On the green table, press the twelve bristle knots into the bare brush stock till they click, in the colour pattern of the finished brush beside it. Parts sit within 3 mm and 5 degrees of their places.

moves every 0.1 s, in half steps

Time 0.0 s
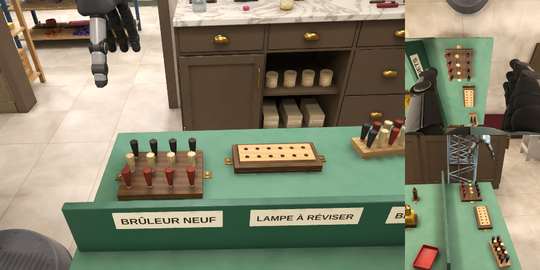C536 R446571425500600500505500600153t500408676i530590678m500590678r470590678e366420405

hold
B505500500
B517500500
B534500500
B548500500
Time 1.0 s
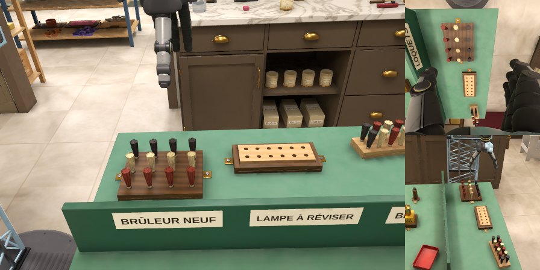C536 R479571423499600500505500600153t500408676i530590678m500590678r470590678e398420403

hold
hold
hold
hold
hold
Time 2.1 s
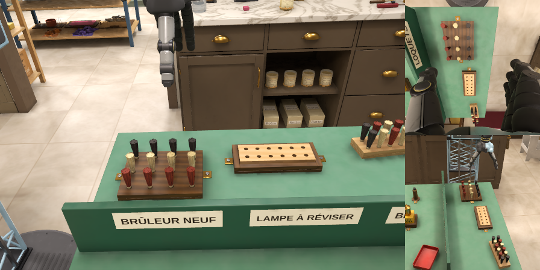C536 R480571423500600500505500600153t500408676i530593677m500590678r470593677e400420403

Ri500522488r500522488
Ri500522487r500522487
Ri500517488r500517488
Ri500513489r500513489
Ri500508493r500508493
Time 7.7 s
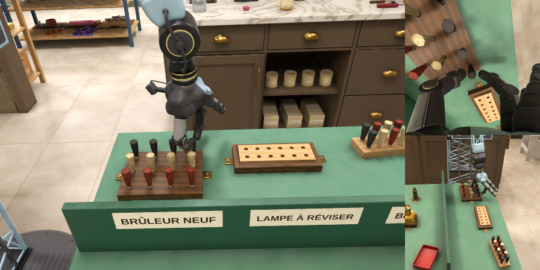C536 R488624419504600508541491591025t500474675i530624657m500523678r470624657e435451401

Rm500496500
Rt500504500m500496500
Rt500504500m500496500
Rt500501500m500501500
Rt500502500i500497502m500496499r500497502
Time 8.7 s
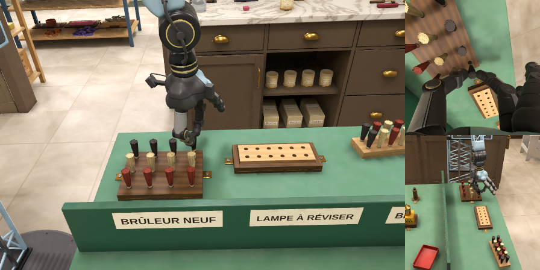C536 R489618419504600508541491591015t500479676i530614665m500517678r470614665e432448401

R563466494502490501500i500495503r500495503
R586472491502488501500e514518487
R597476491500486500500e521528491
R602478494500486500500
R604482495500486500500
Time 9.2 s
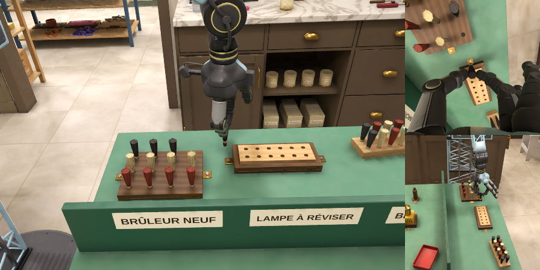C536 R511612418502600509531491595015t500479676i530611667m500517678r470611667e436453397

R603486489500486500500
R602488491500486500500
R602488494501486498500
R603490492499486497500
R603490492499486497500
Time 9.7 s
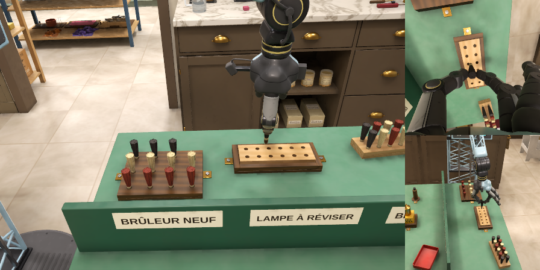C536 R537609415501600509519491598015t500479676i530611667m500517678r470611667e445467395

R602492494499488497500
R602494494501488498500
R592500492501488498500
R575504494500490500500
R548508497498494499500
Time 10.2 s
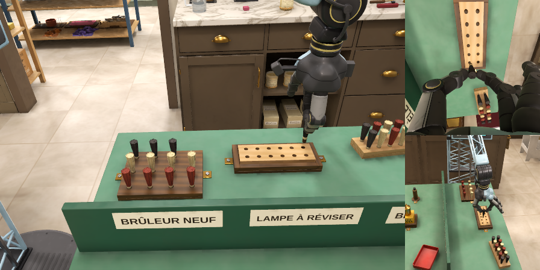C536 R559608414500600509509491599015t500479676i530611667m500517678r470611667e454488395

R521514500
R504516500
R498512499
R500506500501500498500
hold
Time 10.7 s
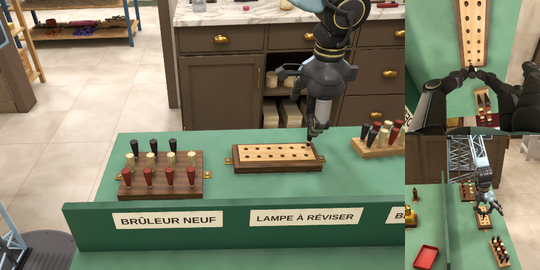C536 R560611414501600509508491599015t500479676i530611667m500517678r470611667e456493396

hold
hold
hold
R499520497
R499540497
R499546497
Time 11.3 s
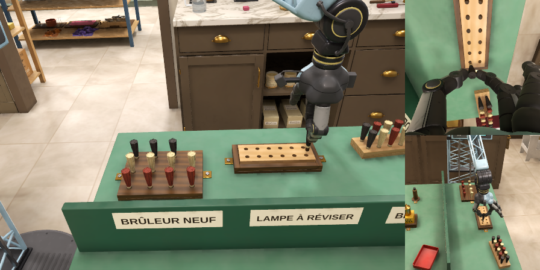C536 R560616414501600509508491599015t500479676i530611667m500517678r470611667e456495396

R501532498
R498520499
R498518499
R500512500
hold
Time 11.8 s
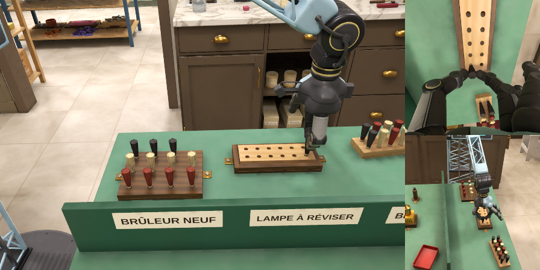C536 R560621414501600509508491599015t500479676i530611667m500517678r470611667e457499396

hold
hold
R500500500
Rt500501500m500498500
R500500500t500499500m500499500
Rm500501500
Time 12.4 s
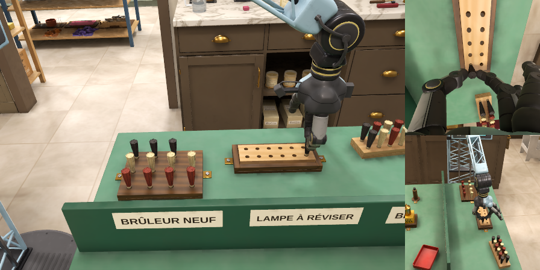C536 R560621414501600509508491599017t500478676i530611667m500518678r470611667e457499396

Rt500499500
Rt500499500m500502500
Rt500498500
Rt500496500m500504500
Rt500497500i500507495m500504500r500507495
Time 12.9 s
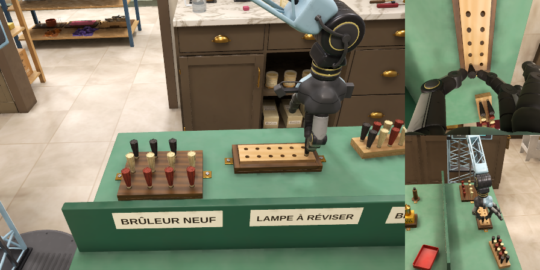C536 R560621414501600509508491599022t500475676i530611667m500521678r470611667e457499396

Ri500510493m500504500r500510493
Rt500499500i500510493r500510493
R500488500i500508494r500508494
R499466502
R501454514
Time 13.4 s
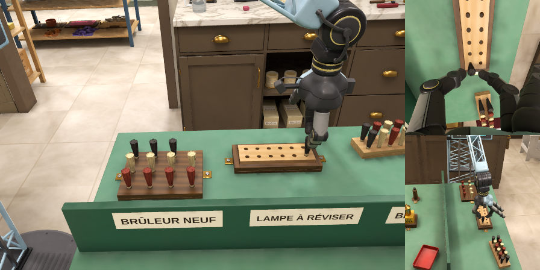C536 R560618414501600509508491599027t500474676i530623658m500524678r470623658e457497396

R499466534i500501499r500501499
R500488541i500501499r500501499
R502504529
R501512510
R499520497
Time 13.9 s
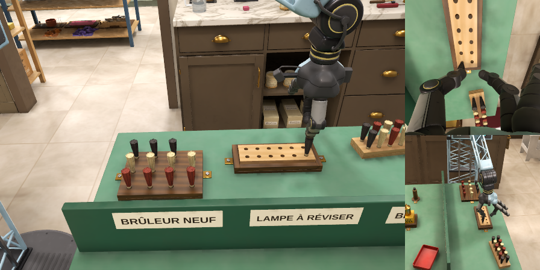C536 R560615420501600509508491599027t500474676i530624657m500524678r470624657e457496400

R498526495
R498538492t500498501
R499544490t500496502
Rt500493503
Rt500489505
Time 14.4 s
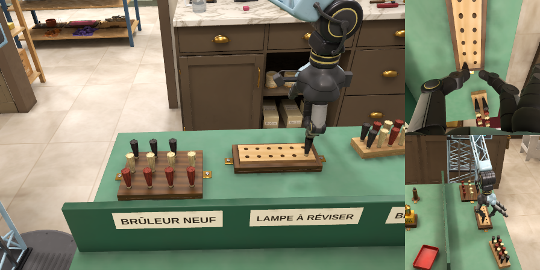C536 R560617418501600507509493599018t500483671i530625657m500524678r470625657e457497399

Rt500486507
Rt500485507
R500532504t500483508
R500510509t500482508
R497488514t500481507
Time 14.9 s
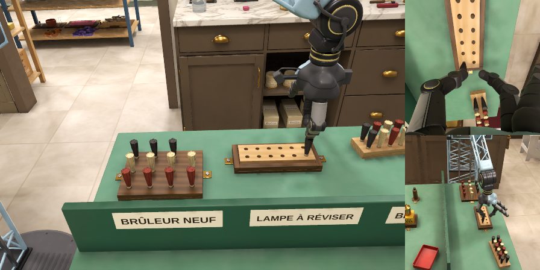C536 R560615420501600507509493599025t500476676i530625657m500524678r470625657e457497400

R476482510503502499500t500482506
R449484501503506499500
R420486496503510499500t500501499
R402490498502510501500t500509497
R394494500502512501500t500511496
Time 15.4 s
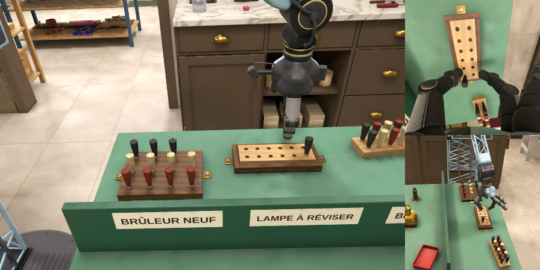C536 R544612420502600508515491599033t500467678i530625657m500524678r470625657e451479397

R392496501500512500500
R393498499500512500500
R393500499501512503500e459430507
R394500500501512503500e461436508
R394500500501512503500
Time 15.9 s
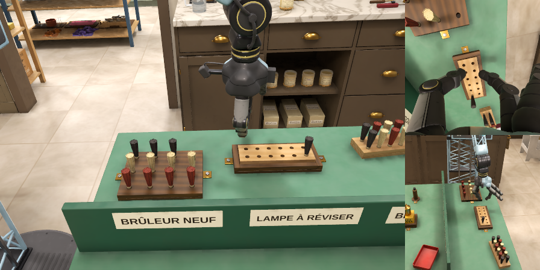C536 R520612420503600509524491597028t500473676i530625657m500524678r470625657e440459398

R393502499499512502500
R393504499499512502500
R393506502499512502500
R394506500501512503500
R394510500501512503500
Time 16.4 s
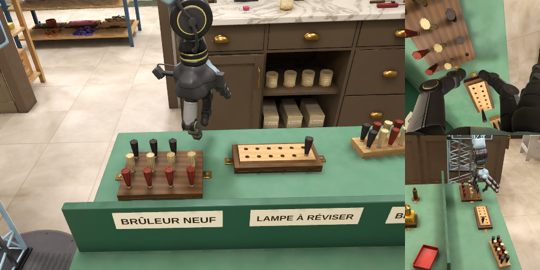C536 R491613419504600508536491593028t500473676i530625657m500524678r470625657e431446399

R399512500502512501500
R417516501499510502500
R440518501499508502500
R468530500
R488540498
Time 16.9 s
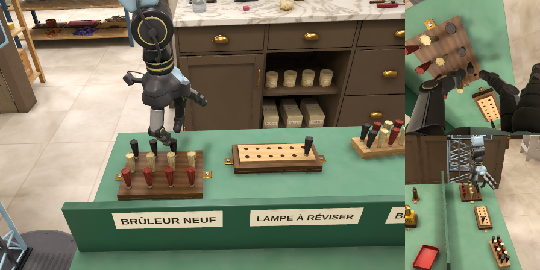C536 R475619419504600508542491590028t500473676i530625657m500524678r470625657e428443401

R499540497
R503530499
hold
R500504500
hold
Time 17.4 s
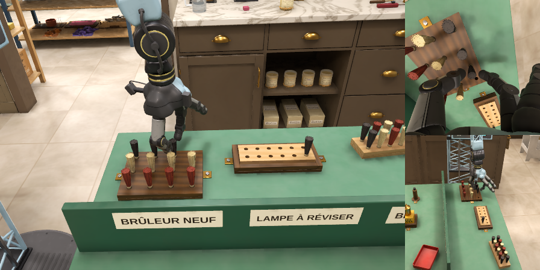C536 R475624419503600508542491590028t500473676i530625657m500524678r470625657e432447401

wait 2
Rt500504500m500496500
Rt500505500m500495500
Rt500505500m500495500
Rt500505500m500495500
Rt500502499i500499501m500496499r500499501
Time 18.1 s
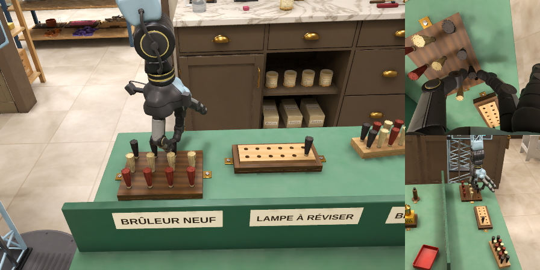C536 R475624419504600508542491590018t500478676i530625657m500519678r470625657e432447401

Rt500503499i500495505m500495498r500495505
R500490500t500503499i500493506m500495498r500493506
R500472500i500495505r500495505
R515460502500502500500i500497502r500497502
R543458501500506500500t500503499
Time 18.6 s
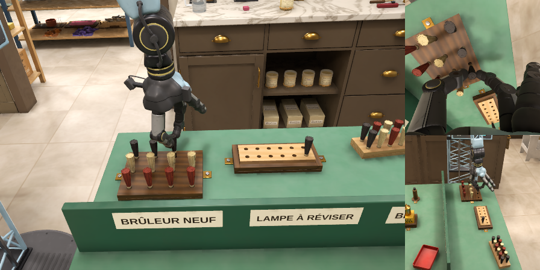C536 R476619419504600508542491590015t500479676i530617664m500517678r470617664e429444401

R575466501500510500500i500498501r500498501
R600470502500512500500i500495504r500495504
R611476503498512499500i500494504r500494504e521522519
R618480502499514497500e527530522
R619484505499514497500
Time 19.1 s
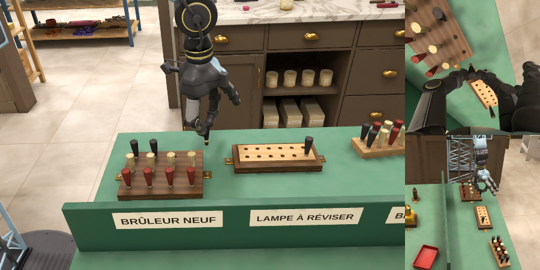C536 R496613420504600507550492586015t500479676i530612667m500517678r470612667e432447404

R619484501499514497500
R618486502499514497500
R618488502499514497500
R620490503499514497500
R620492503499514497500
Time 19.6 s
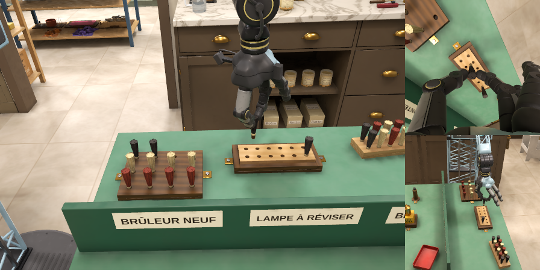C536 R529609421506600506561492579015t500479676i530611668m500517678r470611668e441460407

R619494505499514497500
R619496505499512497500
R606498503499512497500
R584502502499510497500
R552508502
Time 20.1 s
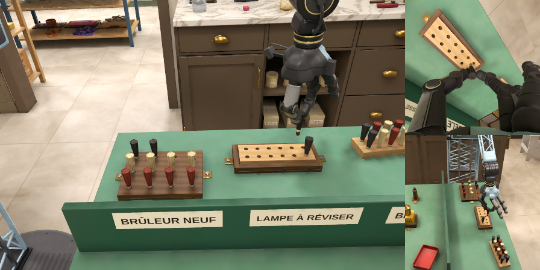C536 R556608422507600504569492572015t500479676i530611668m500517678r470611668e452480411

R524514502500502496500
R507516499
R500512500
R498506499
hold
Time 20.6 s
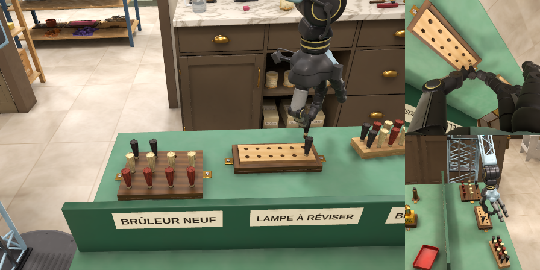C536 R559611422509600504570491571015t500479676i530611668m500517678r470611668e453485411

hold
hold
R500520500
R500538500
R498544499
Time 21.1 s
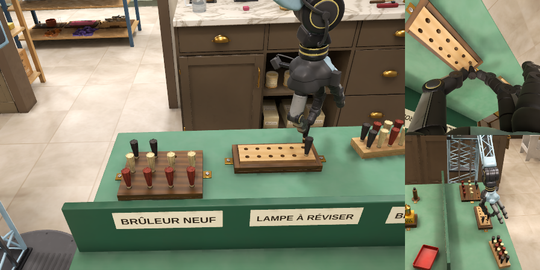C536 R559614422509600504570491571015t500479676i530611668m500517678r470611668e454487411

R500534500
R498522499
R500518500
hold
R500504500
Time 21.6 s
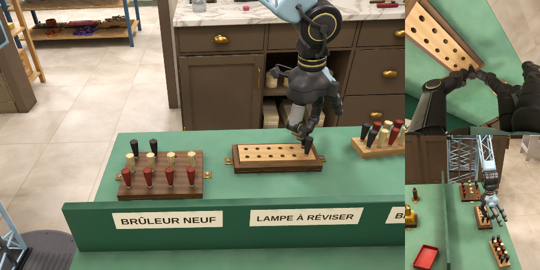C536 R559621422509600504570491571015t500479676i530611668m500517678r470611668e455491411

hold
hold
hold
Rt500502500m500498500
R498500499t500499500m500499500
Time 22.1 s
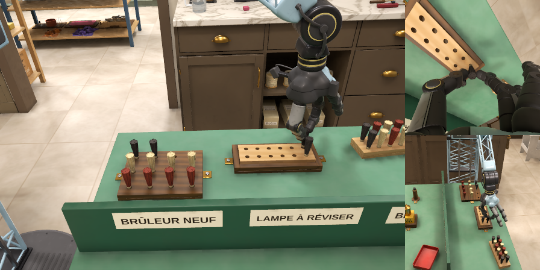C536 R559621422509600504570491571016t500479676i530611668m500518678r470611668e455491411

R500502500m500501500
Rt500499500
Rt500499500m500501500
Rt500498500m500502500
Rt500496500m500504500
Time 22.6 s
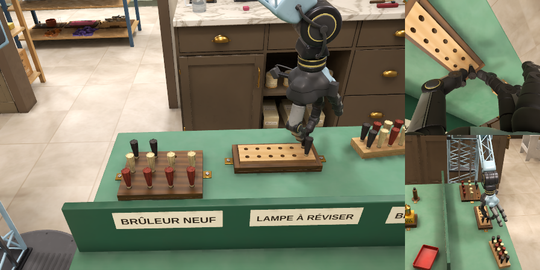C536 R559621422509600504570491571020t500477676i530611668m500519678r470611668e455491411

Ri500503498m500504500r500503498
Ri500508494m500504500r500508494
Ri500511492r500511492
R500486500i500510493r500510493
R502464501i500507495r500507495
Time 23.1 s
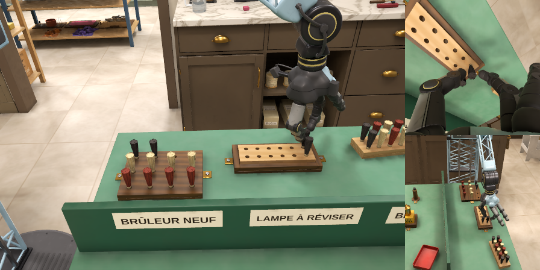C536 R560619422509600504570491571027t500474676i530623659m500524678r470623659e455490411

R511454509501500503500
R525466521504500505500i500501499r500501499
R531490527504500505500i500501499r500501499
R522506517
R506514506
